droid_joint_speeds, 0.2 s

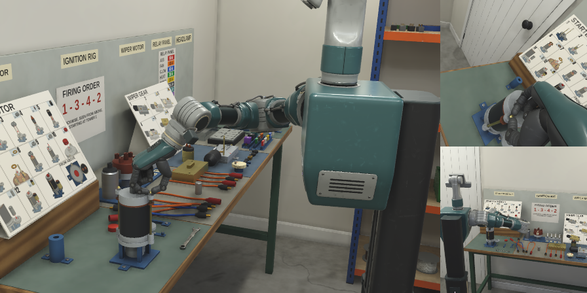R joints 50 62 -56 131 50 -73 44, 463 -143 176, 0 0 -100, 94 34 0, 0, tips 17 35 107, 19 54 108, 7 45 63, -10 43 56, -22 42 51. Torso joints 785. Base. Camera 159 1017 656, 11 -95 -28, -99 -13 4

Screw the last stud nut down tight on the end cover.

[-0.01, 0.01, 0.00, 0.01, 0.00, 0.01, 0.00, 1.00, -0.033, -0.145, 0.111, -0.035, 0.134, 0.125, 0.000, 0.000, 0.000, 0.000, 0.000, 0.000, 0.000, 0.000, 0.000, 0.000, 0.000, 0.000, 0.00]
